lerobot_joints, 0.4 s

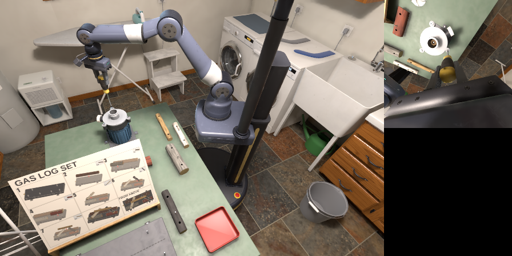R joints -3 46 47 0 87 107, 638 28 1128, 0 1 -100, 97 -26 0, 31. Torso joints 572. Base. Camera 197 848 1724, 0 -68 -74, -100 -4 5
{"j1.pos": -2.5, "j2.pos": 46.5, "j3.pos": 46.6, "j4.pos": 0.5, "j5.pos": 86.8, "j6.pos": 107.4, "grip.pos": 28, "t1.pos": 572.0, "forward.pos": 0.0, "left.pos": 0.0, "turn_left.pos": 0.0}

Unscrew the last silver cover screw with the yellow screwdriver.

{"j1.pos": -2.7, "j2.pos": 46.8, "j3.pos": 46.3, "j4.pos": 0.4, "j5.pos": 87.0, "j6.pos": 51.8, "grip.pos": 20, "t1.pos": 571.8, "forward.pos": 0.0, "left.pos": 0.0, "turn_left.pos": 0.0}
